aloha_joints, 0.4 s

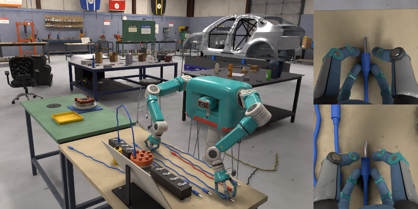R joints 84 22 -106 80 84 -86 -57, 443 -176 17, -1 -52 -86, -69 62 -37, 30, tips 0 -23 123, 23 0 123, 0 20 121, -20 0 121. L joints 79 62 -115 89 70 -68 -82, 456 493 18, 1 53 -85, 72 59 37, 31, tips 0 24 123, 23 0 123, 0 -21 122, -20 0 122. Torso joints 487. Base. Camera 1433 1184 803, -58 -76 -28, -80 60 2
[1.379, 1.082, -2.009, 1.554, 1.223, -1.185, -1.428, 0.25, 0.000, 0.024, 0.123, 0.023, 0.000, 0.123, 0.000, -0.021, 0.122, -0.020, 0.000, 0.122, 1.474, 0.387, -1.854, 1.397, 1.462, -1.505, -0.988, 0.24, 0.000, -0.023, 0.123, 0.023, 0.000, 0.123, 0.000, 0.020, 0.121, -0.020, 0.000, 0.121, 0.487, 0.000, 0.000, 0.000]

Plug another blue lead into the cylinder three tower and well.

[1.376, 1.079, -2.010, 1.551, 1.224, -1.184, -1.429, 0.20, 0.000, 0.019, 0.123, 0.020, 0.000, 0.123, 0.000, -0.019, 0.123, -0.018, 0.000, 0.123, 1.471, 0.384, -1.856, 1.391, 1.461, -1.503, -0.991, 0.19, 0.000, -0.019, 0.123, 0.019, 0.000, 0.123, 0.000, 0.019, 0.123, -0.019, 0.000, 0.123, 0.487, 0.000, 0.000, 0.000]
